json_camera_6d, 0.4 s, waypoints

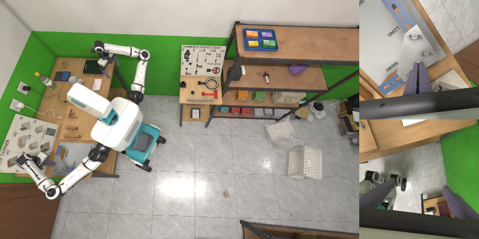R -542 -399 1344, -1 35 94, 42 -85 32, 128. L -993 348 1291, -1 35 94, -49 81 -31, 3. Base. Camera 1425, 1 -35 -94
{"right": {"position": [-0.542, -0.399, 1.344], "rotation": [-0.907, -0.400, 0.136, 0.422, -0.849, 0.318], "gripper": 0.128}, "left": {"position": [-0.993, 0.348, 1.291], "rotation": [0.869, 0.467, -0.163, -0.494, 0.813, -0.308], "gripper": 0.003}, "base": [0.000, 0.000, 0.000]}

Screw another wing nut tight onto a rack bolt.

{"right": {"position": [-0.542, -0.399, 1.344], "rotation": [-0.906, -0.400, 0.136, 0.422, -0.849, 0.319], "gripper": 0.128}, "left": {"position": [-0.993, 0.348, 1.291], "rotation": [0.869, 0.467, -0.163, -0.495, 0.812, -0.308], "gripper": 0.023}, "base": [0.000, 0.000, 0.000]}
